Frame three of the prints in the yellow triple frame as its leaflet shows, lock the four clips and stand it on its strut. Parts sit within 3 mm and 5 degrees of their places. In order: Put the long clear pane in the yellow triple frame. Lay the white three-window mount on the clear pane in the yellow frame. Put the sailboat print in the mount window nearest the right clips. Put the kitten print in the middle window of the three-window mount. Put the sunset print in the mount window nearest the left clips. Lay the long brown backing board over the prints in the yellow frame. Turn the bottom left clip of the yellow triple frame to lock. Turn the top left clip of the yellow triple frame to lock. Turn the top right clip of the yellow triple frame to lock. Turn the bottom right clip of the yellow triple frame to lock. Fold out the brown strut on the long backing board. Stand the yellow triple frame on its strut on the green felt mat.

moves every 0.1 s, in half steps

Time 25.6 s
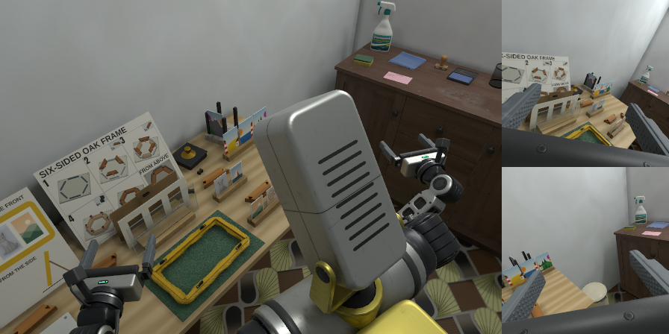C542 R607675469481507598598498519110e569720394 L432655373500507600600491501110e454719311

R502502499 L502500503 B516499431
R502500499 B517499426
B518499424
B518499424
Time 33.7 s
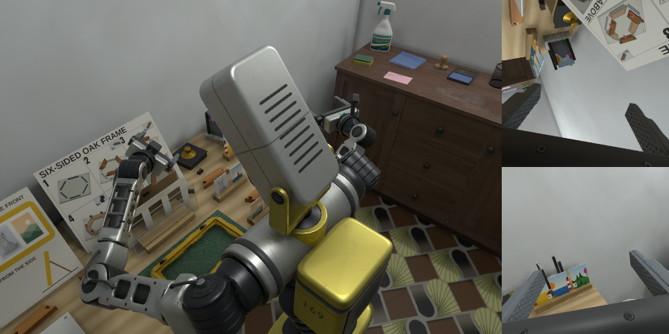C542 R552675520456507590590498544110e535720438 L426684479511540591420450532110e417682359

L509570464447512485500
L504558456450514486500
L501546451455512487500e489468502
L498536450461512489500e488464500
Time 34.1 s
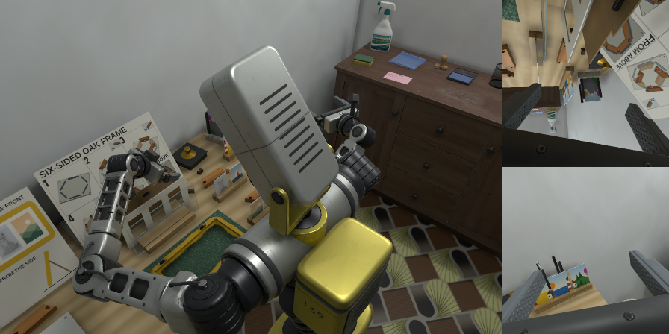C542 R552675520456507590590498544110e535720438 L427696469524568570420473554110e415676360

L494526450465512488500e491470501
L492516451470510488500e492474498
L494510455472508489500e492474495
L494504459476508491500e494474501
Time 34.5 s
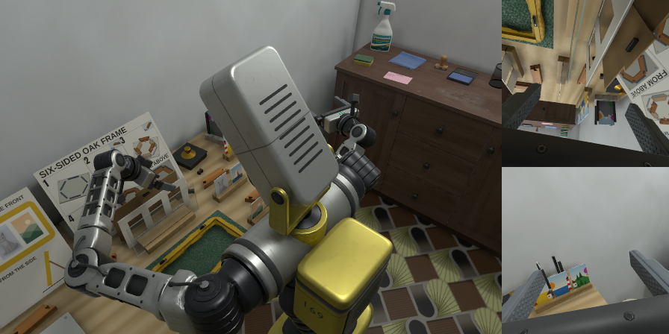C542 R552675520456507590590498544110e535720438 L425699459535579551423493563110e413669360

L494500466482508492500e496478500
L495498473486506492500e496484498
L496498477490504494500e497488502
L497498483492504495500e499494498
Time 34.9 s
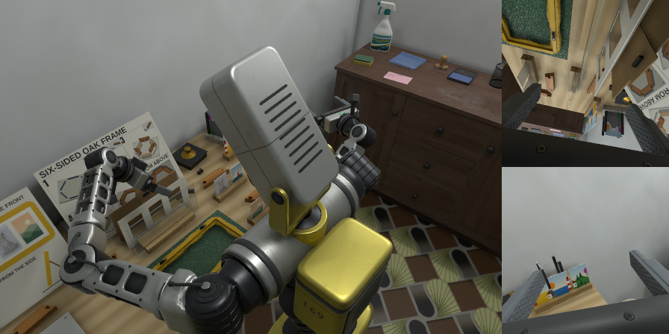C542 R552675520456507590590498544110e535720438 L424699453540581542426503567110e412666360

L498498489e498496501
L500498496497500499500
hold
hold
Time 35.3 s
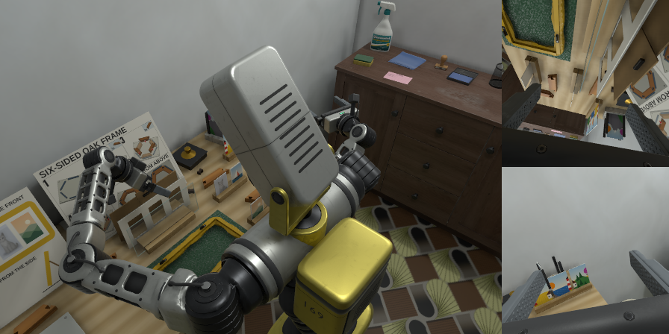C542 R553675520456507590590498544110e535720438 L424698452541582540426505567110e412665360

hold
R490504494499494498500 L500514500500500500460
R477508486500484496500 L500528500500500500460
R461516474499472494500 L500542500500500500460
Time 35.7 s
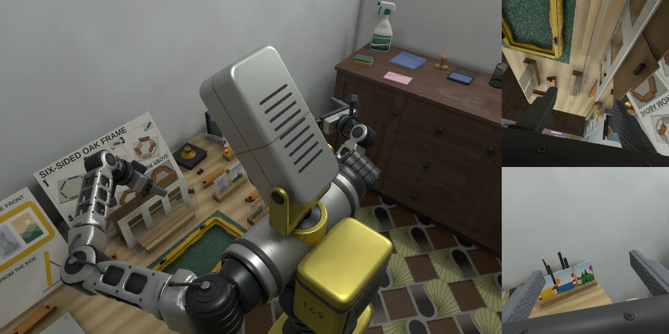C542 R549676518449508586586496551110e536720437 L424702452541582540426504567070e412667359

R447522466498464492500 L500550500500500500460
R439526460498458489500 L500544500500500500460
R434526456497454488500e537514485 L500532500500500500489
R435526453497452488500e560518480 L500518500
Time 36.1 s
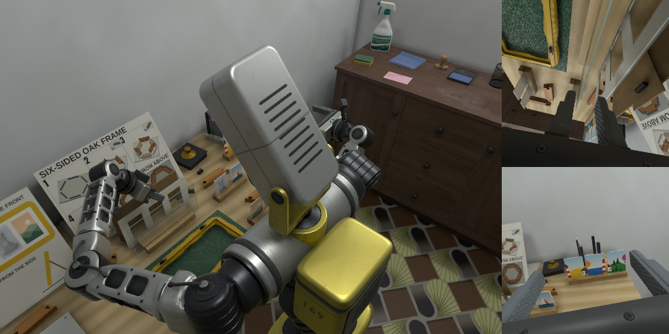C542 R537681510429514569568492573110e541723434 L424710452541582540426505567026e413671359

R437528453497452488500e574518479
R437528453497452488500e577512484
R436528452497452488500e563506493
R436528452497452488500e557500501
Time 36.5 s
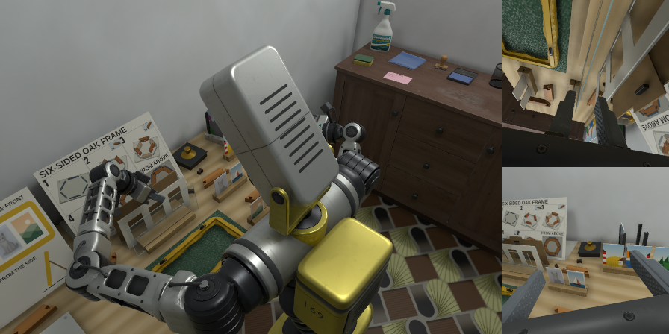C542 R522688499409524535533488594110e556725430 L424711452541582540426505567026e413671359

R439528452497452488500e550496510
R441528451498452489500e551492516
R443528450498452489500e544490523
R444528452497454488500e542484531
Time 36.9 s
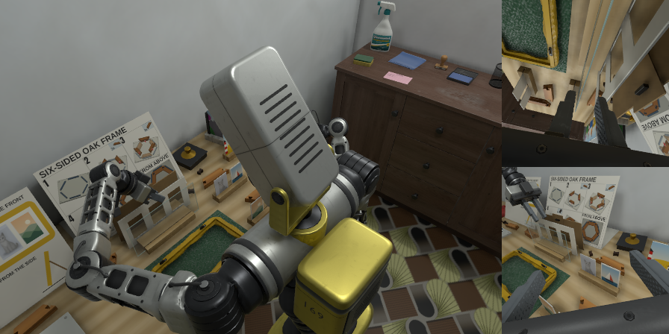C542 R508694488405533500497489599110e566724433 L424711452541582540426505567026e413671359

R444528452497454488500e531482537
R446528453497452488500e527478545
R446526453497452488500e511476549
R447526455497454488500e497476550
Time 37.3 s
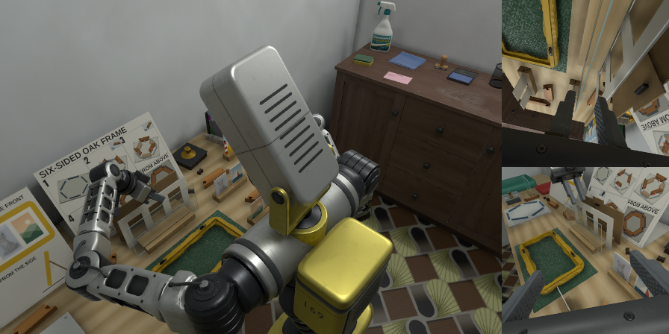C542 R496700478415541467461493592110e572719443 L424711452541582540426504567026e413671359

R447526455498454489500e492474553
R451524457498456489500e486472555
R458522460498460489500e482470552
R469516472498470492500e480478537
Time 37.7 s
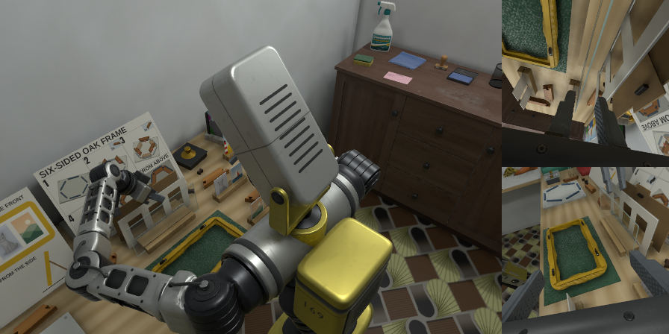C542 R486705469433546442434499575110e569713454 L424711452541582540426505567026e413671359

R480510482500482496500e480488521
R490504492501492497500
R496502498
R500500500500500500500
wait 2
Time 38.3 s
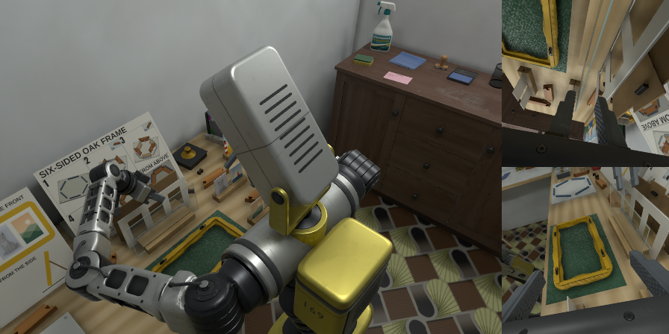C542 R484706467438547438429500571110e566712457 L424711452541582540426505567026e413671359

L502508499
L501518497
L501530495
L502536492
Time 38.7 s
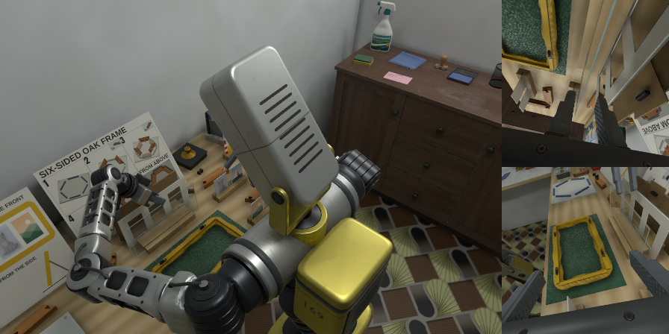C542 R484706467437547438430500571110e566712457 L424714452541582540426504567026e413673358

L503532493
L502522496500500500474
L501512497
hold
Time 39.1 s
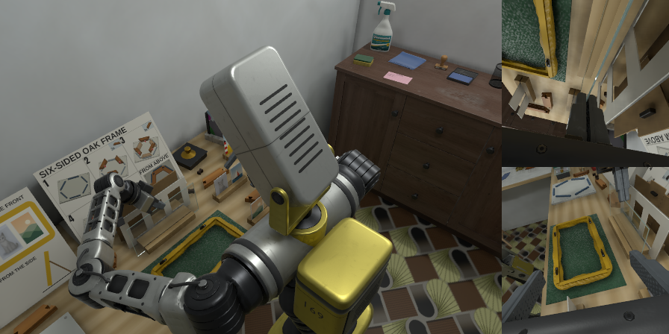C542 R484706467437547438430500571110e566712457 L425719451541582540426505567001e414676357

hold
hold
L500492500
L500480500501500502500e493484497
L505462497504500502500
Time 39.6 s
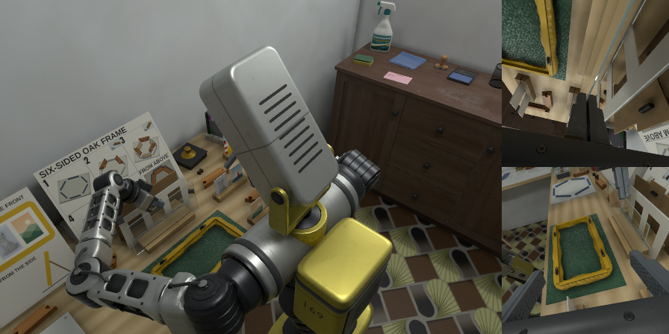C542 R484706467438547438430500571110e566712457 L425718451541582540426504567001e413674357

L512456488506498506500
L527460475512498516500
L541472459520498525500
L554486447525498530500
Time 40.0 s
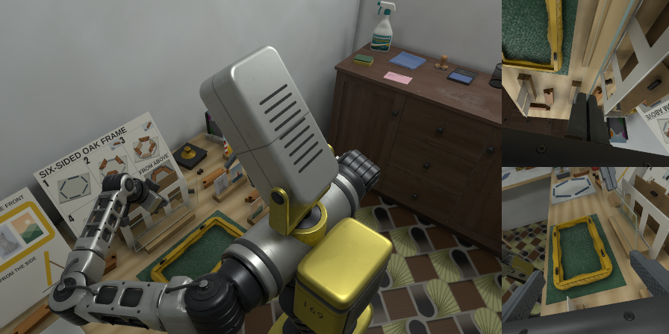C542 R484706467437547438430500571110e566712457 L431709444528582551425485565001e409672347

L564496439529498534500
L568506438530498535500
L568516443531500537500
L564528450531500537500
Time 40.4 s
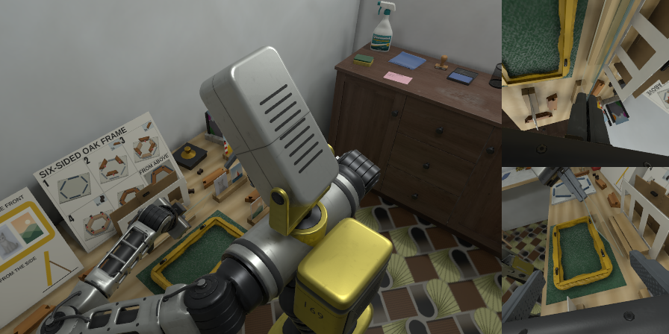C542 R484706467437547438430500571110e566712457 L445712431506572569433451556001e409675330

L559534455530502535500
L553536457530502535500e541582452
L552536458530500535500e554588449
L546538461528500535500
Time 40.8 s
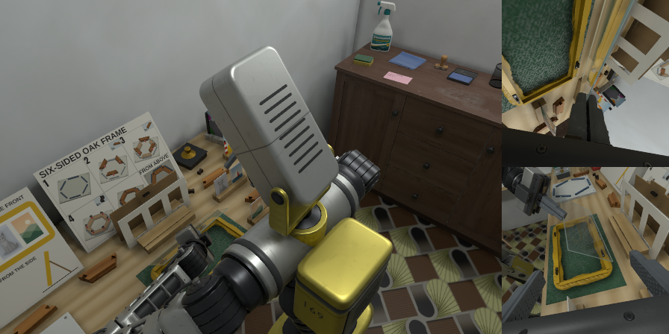C542 R484706467437547438430500571110e566712457 L457720421490554584449425542001e417691319

L542538465527500533500
L535542472525500530500
L529542478522500524500
L519534484516500519500
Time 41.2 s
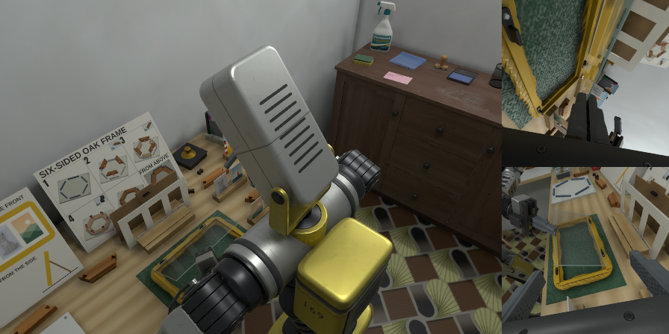C542 R484706467437547438430500571110e566712457 L464729415480536591466410528001e428702310

L513522490510502513500
L507512496504502507500
L503504498502500503500
L500500500
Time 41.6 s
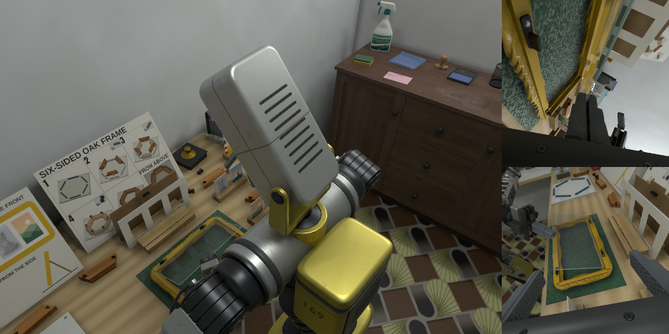C542 R484706467437547438430500571110e566712457 L465731414479532592470408525001e431704308

hold
hold
L500502500501500502500
L501506502500500504500
L504512502500500507500
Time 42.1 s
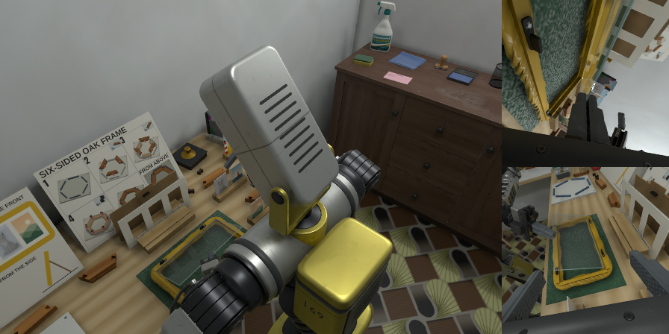C542 R484706467437547438430500571110e566712457 L465732414479532592471408525001e431705308

L505516504501500509500
L505516504501500506500
L502510503502500503500
L500508500504500502500
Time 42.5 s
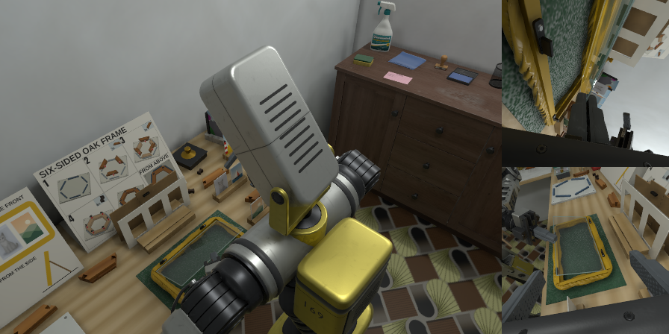C542 R484706467437547438430500571110e566712457 L466735415477530593475406524001e433707309

L499508498505500501500
L499508498506500499500
L497508499504500500500
L496506500503500501500
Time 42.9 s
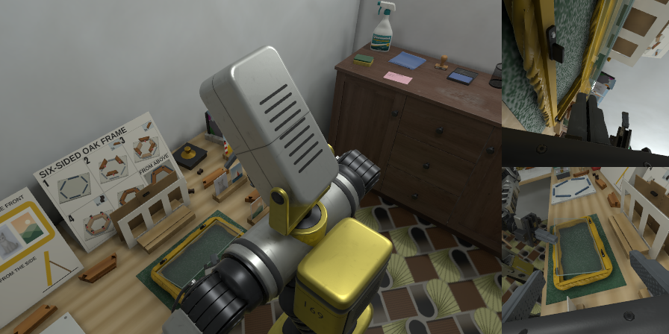C542 R484706467437547438430500571110e566712457 L466737415477526594475405521001e434707308

L497504502503500501525
hold
L498500501501500502500
hold
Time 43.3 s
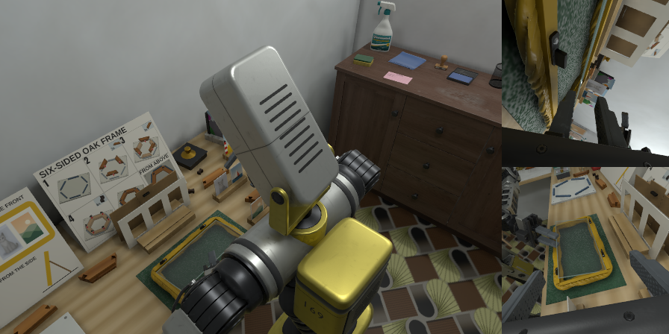C542 R484706467437547438430500571110e566712457 L465738415477525594476405519026e434707308

hold
L500500500497500495500
L498502501491500489500
L497504502483500480500
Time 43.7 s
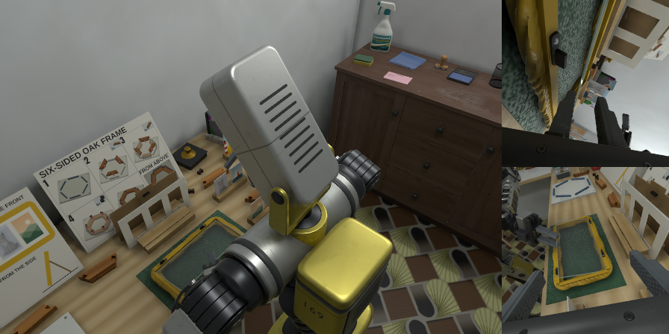C542 R484706467437547438430500571110e566712457 L465738415478527594474406521026e434707308

L497504502475500470500e473482516
L498504504471500466500
L499506503470500465500
L500504500472500465500
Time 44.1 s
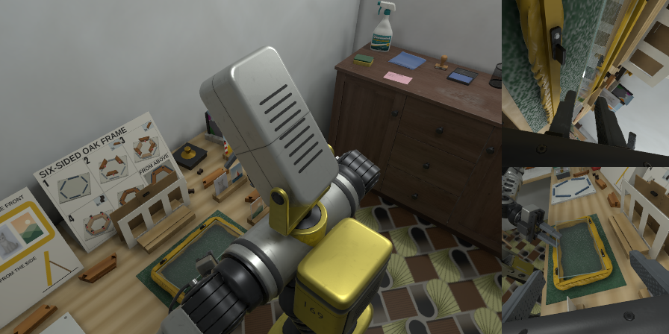C542 R484706467437547438430500571110e566712457 L465739416488551585452422540026e427702312

L500504500474500469500
L503504498481500476500
L506506494489500486500
L508506493
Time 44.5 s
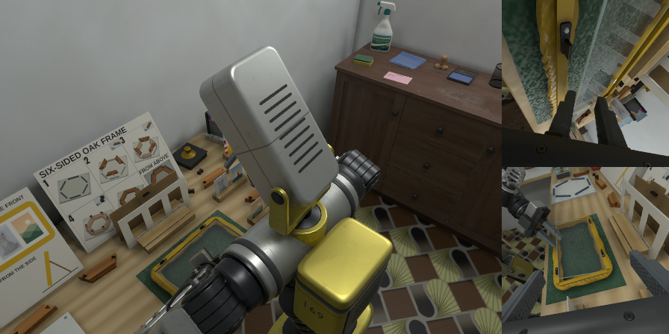C542 R484706467437547438430500571110e566712457 L465740415498564577440438550026e423699315

L508506493
L509500492
L509492492
L507484496
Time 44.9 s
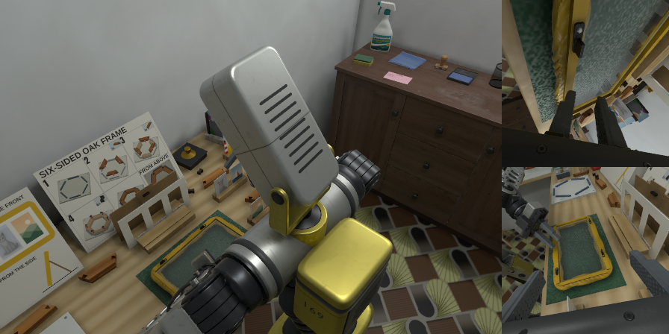C542 R484706467437547438430500571110e566712457 L467740414498564577439438550026e424699315

L505482497
L497482502499500498500
L487480510496500498500
L471470522495500496500e472470524
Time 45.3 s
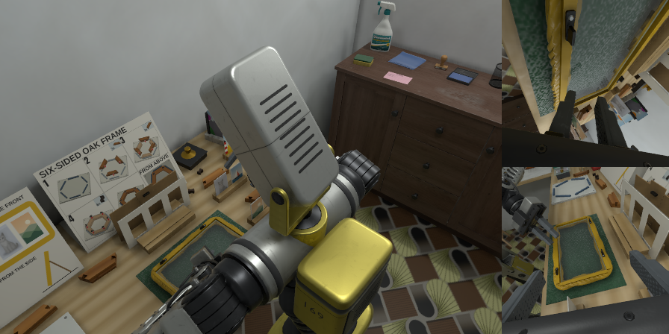C542 R484706467437547438430500571110e566712457 L466735414499565576439439551026e422698316

L458454535493500492500
L447444541492500491500
L442438544491500489500
L439438546490500487500
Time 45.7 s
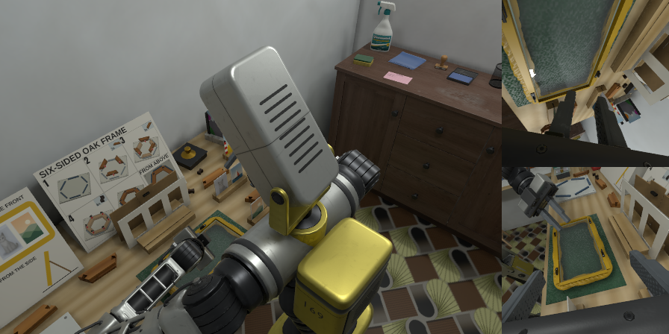C542 R484706467437547438430500571110e566712457 L456724423503569572435446554026e414687323

L438442549489500486500
L437452551485502483500
L435466555481502479500
L433476559477502474500
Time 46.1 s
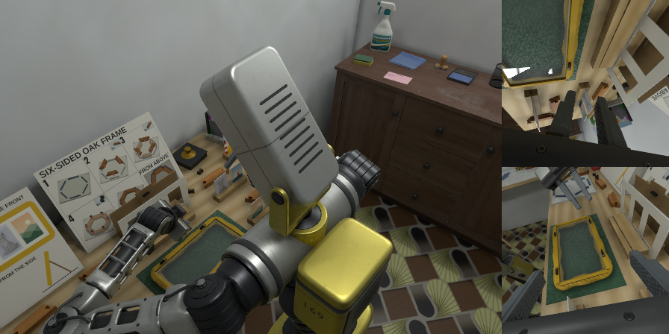C542 R484706467437547438430500571110e566712457 L442714434513576564430461560026e409676332

L432484562475502470500
L434488561477502469500
L434490558478502471500
L437494554480502475500
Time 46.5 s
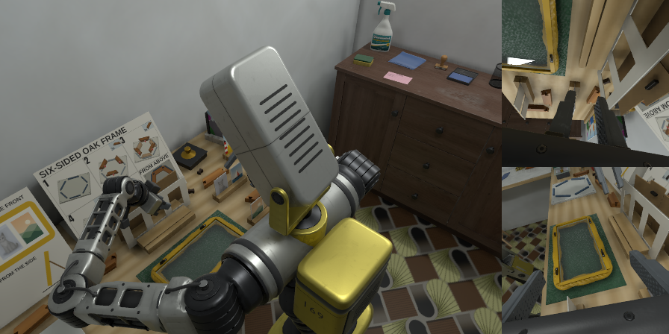C542 R484706467437547438430500571110e566712457 L427711447531581549426489566026e410672348

L442500551483500480500
L448506545487500487500
L459508533493500492500
L473510521496498498500
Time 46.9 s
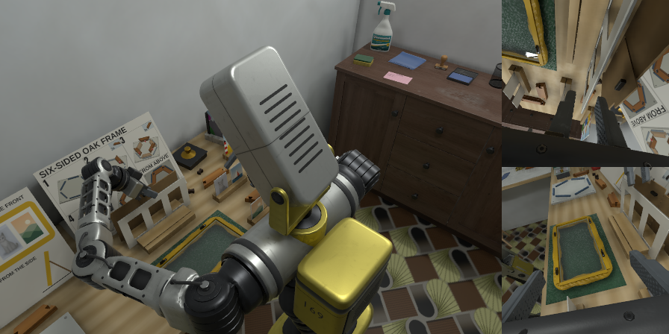C542 R484706467437547438430500571110e566712457 L417711457542581540427504568026e416669366

L485508509
hold
hold
L500508500
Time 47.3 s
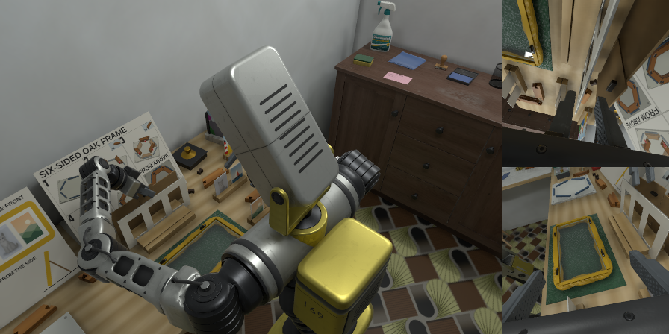C542 R484706467437547438430500571110e566712457 L415712458541582540426505567026e417669368

L502518499
L504528500
L504532500
L503528501
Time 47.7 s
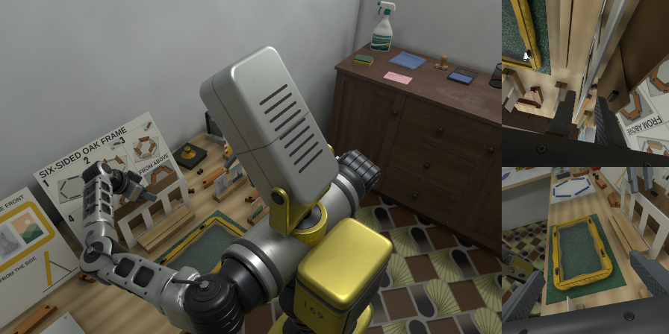C542 R484706467437547438430500571110e566712457 L416716458541582540426504567026e418672368

L502522499500500500474
hold
L500504500
hold
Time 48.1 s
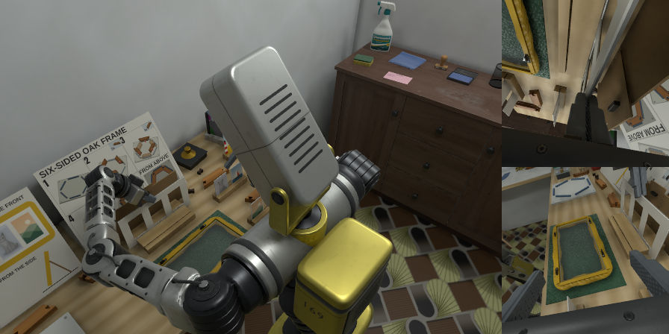C542 R484706467437547438430500571110e566712457 L416720458541582540426504567003e418673368

L500498500
L500490500
L500478500
L504464495501500502500e487480487
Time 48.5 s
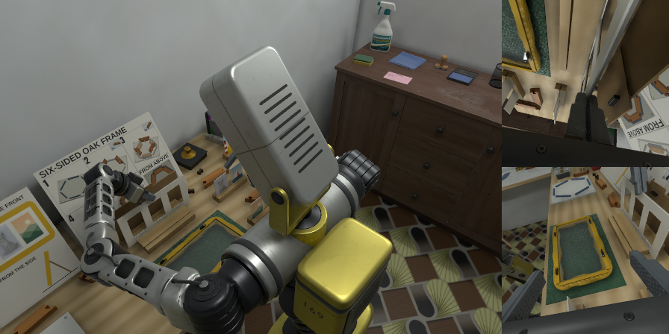C542 R484706467437547438430500571110e566712457 L416718458541582540426504567003e418672368

L510458489506500506500e477480469
L525464476509500511500
L539472463515498517500
L550484451519498521500
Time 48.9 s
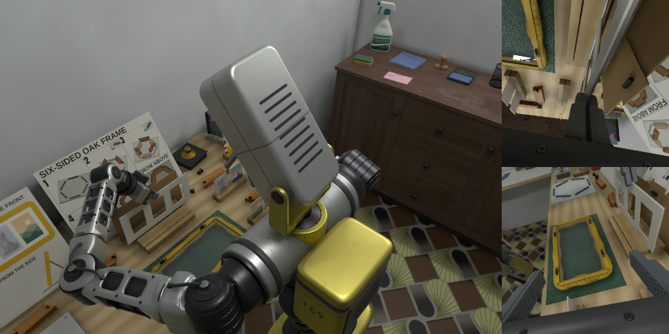C542 R484706467437547438430500571110e566712457 L422710452531582548425490565003e412670356

L560490444521498523500
L567498441523498526500
L569502440525498530500
L569510440525500530500
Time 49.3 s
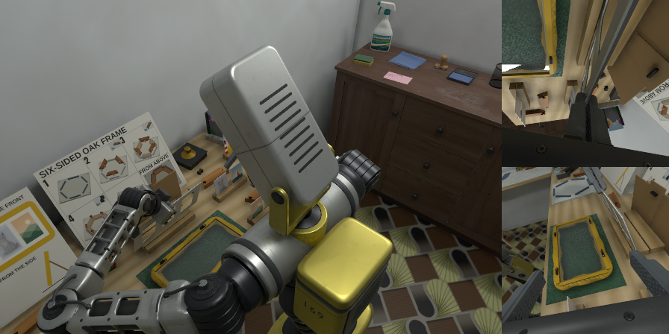C542 R484706467437547438430500571110e566712457 L436710439513576563429463560003e408672337

L568520443526502531500
L568530446527502533500
L565532449529500534500
L562534451529500534500
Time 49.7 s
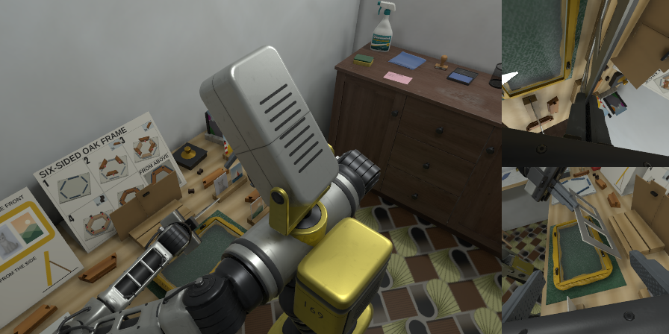C542 R484706467437547438430500571110e566712457 L450716427497563578441436549003e411681325

L558534454528500535500
L552534458527500533500
L546536463526500531500
L538540470524500528500e545550466
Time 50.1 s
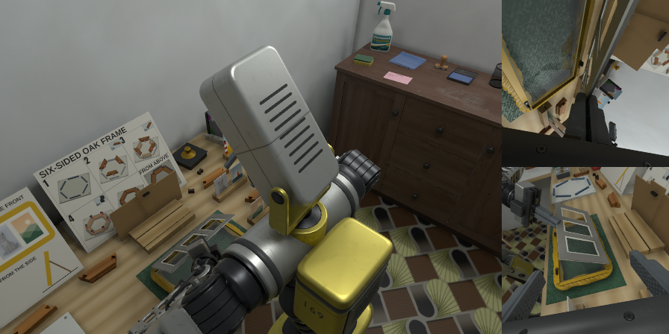C542 R484706467437547438430500571110e566712457 L461724418484545588458416535003e421696316

L529540478520500525500
L519534484516500519500
L513524490510502513500
L507512496505502509500
